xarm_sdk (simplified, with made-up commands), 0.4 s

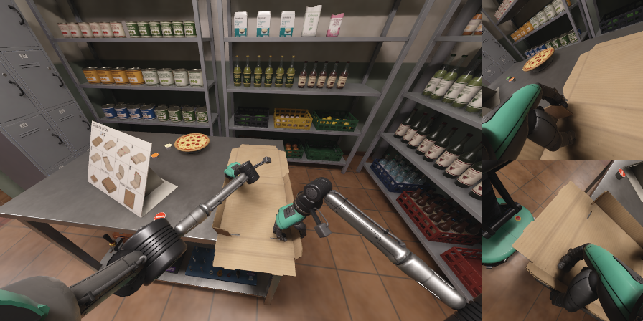R 401 -129 876, 0 -36 -93, -2 93 -36, 42, tips 15 18 124, 23 75 125, 7 76 125, -9 40 66, -21 39 59. L 651 93 886, 26 1 -96, -73 -65 -21, 43, tips 15 -18 124, 23 -76 126, 6 -77 126, -10 -40 66, -21 -39 59. Base. Head 7 35. Camera 101 11 1418, 79 10 -61, 12 -99 0
right.set_servo_cartesian([400.8, -128.9, 876.2, -159.1, -0.4, -178.7])
right.set_gripper_position(370)
right.move_thumb(15.3, 18.3, 124.2)
right.move_index(23.3, 74.6, 125.0)
right.move_middle(6.6, 75.5, 125.3)
right.move_ring(-9.4, 40.0, 65.5)
right.move_little(-21.2, 39.1, 59.4)
left.set_servo_cartesian([650.9, 93.2, 886.2, -167.9, -9.5, -50.5])
left.set_gripper_position(381)
left.move_thumb(15.0, -18.4, 124.4)
left.move_index(23.5, -75.5, 125.5)
left.move_middle(6.0, -77.3, 125.8)
left.move_ring(-9.8, -39.7, 65.8)
left.move_little(-21.2, -39.4, 59.3)
base.move(0.0, 0.0, 0.0)
head.move(6.9, 35.5)

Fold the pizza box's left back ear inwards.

right.set_servo_cartesian([400.4, -130.7, 866.4, -158.3, -0.7, -178.8])
right.set_gripper_position(458)
right.move_thumb(15.3, 18.6, 124.2)
right.move_index(25.1, 90.6, 125.9)
right.move_middle(7.1, 79.8, 126.9)
right.move_ring(-9.4, 39.9, 65.2)
right.move_little(-21.1, 39.4, 59.1)
left.set_servo_cartesian([605.6, 96.5, 884.4, -167.8, -9.2, -51.7])
left.set_gripper_position(364)
left.move_thumb(14.9, -18.1, 124.4)
left.move_index(23.5, -75.3, 125.5)
left.move_middle(6.0, -74.2, 124.8)
left.move_ring(-9.8, -39.7, 65.9)
left.move_little(-21.0, -39.4, 59.4)
base.move(0.1, 0.0, 0.0)
